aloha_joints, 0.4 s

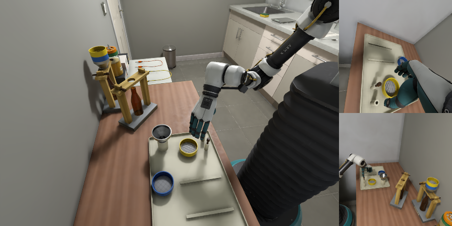R joints 0 22 122 35 -84 -16, 417 -251 141, 1 -1 -100, 86 51 0, 76, tips 15 1 125, 21 93 125, 4 92 125, -12 93 122, -27 92 108. Torso joints 435. Base. Camera 740 25 619, -37 -63 -69, -85 53 -3
[0.006, 0.381, 2.128, 0.614, -1.461, -0.275, 0.79, 0.015, 0.001, 0.125, 0.021, 0.093, 0.125, 0.004, 0.092, 0.125, -0.012, 0.093, 0.122, -0.027, 0.092, 0.108, 0.435, 0.000, 0.000, 0.000]

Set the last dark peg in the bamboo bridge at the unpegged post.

[-0.043, 0.366, 2.152, 0.665, -1.451, -0.363, 0.79, 0.016, 0.001, 0.125, 0.021, 0.093, 0.125, 0.004, 0.092, 0.125, -0.012, 0.093, 0.122, -0.028, 0.095, 0.107, 0.435, 0.000, 0.000, 0.000]
